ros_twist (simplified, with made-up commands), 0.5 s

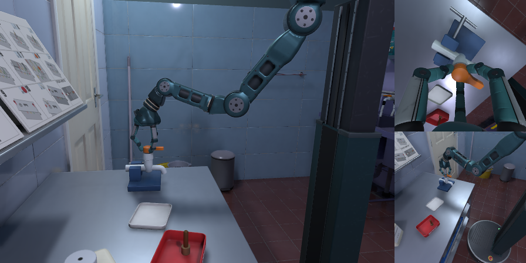R 599 -71 143, 1 -1 -100, -99 -12 -1, 28, tips 0 -23 152, 20 11 152, -19 11 151. Base. Camera 438 945 458, -3 -97 -24, -100 2 1

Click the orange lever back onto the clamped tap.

twist: {linear: {x: -0.001, y: 0.000, z: -0.009}, angular: {x: 0.00, y: 0.00, z: 0.00}}
gripper: {position: 0.014}
thumb: {thumb_x: 0.000, thumb_y: 0.000, thumb_z: 0.000}
index: {index_x: 0.000, index_y: 0.000, index_z: 0.000}
middle: {middle_x: 0.000, middle_y: 0.000, middle_z: 0.000}
cmd_vel: {linear: {x: 0.000, y: 0.000}, angular: {z: 0.000}}
